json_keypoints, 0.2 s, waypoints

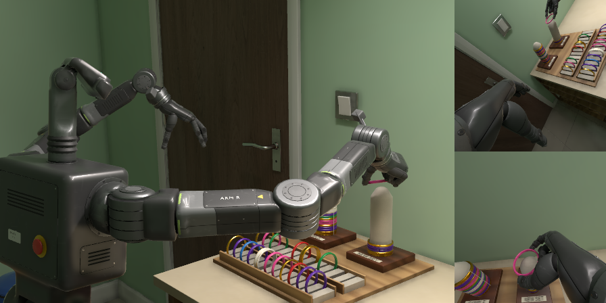R 715 -417 238, 35 54 -77, 84 -54 0, 42, tips 16 7 125, 15 85 125, 7 45 63, -11 42 56, -22 42 51. L 566 154 294, 0 0 -100, -73 68 0, 96, tips 15 12 123, 21 -106 124, 4 -106 125, -13 -107 122, -28 -104 102. Base. Camera -743 -1186 691, 73 65 -22, 66 -75 -3
{"right": {"points": [673.7, -482.2, 330.2, 689.2, -400.6, 238.1, 741.7, -434.2, 238.3], "thumb": [15.5, 7.5, 124.6], "index": [15.0, 84.8, 125.5], "middle": [6.6, 44.8, 63.0], "ring": [-10.5, 42.4, 55.8], "little": [-21.9, 41.5, 50.8]}, "left": {"points": [565.8, 154.2, 414.4, 523.2, 193.0, 294.3, 608.4, 114.3, 294.6], "thumb": [15.0, 12.0, 123.1], "index": [21.1, -105.7, 124.2], "middle": [4.0, -106.2, 125.3], "ring": [-12.5, -106.9, 121.5], "little": [-28.1, -104.4, 102.2]}, "base": [0.0, 0.0, 0.000]}

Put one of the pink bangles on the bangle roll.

{"right": {"points": [677.6, -490.8, 326.0, 701.5, -410.6, 236.9, 740.9, -436.3, 236.7], "thumb": [16.3, 20.2, 124.3], "index": [15.7, 72.8, 125.0], "ring": [-10.8, 42.6, 55.5], "little": [-21.4, 41.5, 50.7]}, "left": {"points": [565.5, 154.3, 414.6, 522.9, 193.1, 294.5, 608.1, 114.4, 294.8]}, "base": [0.0, 0.1, 0.000]}
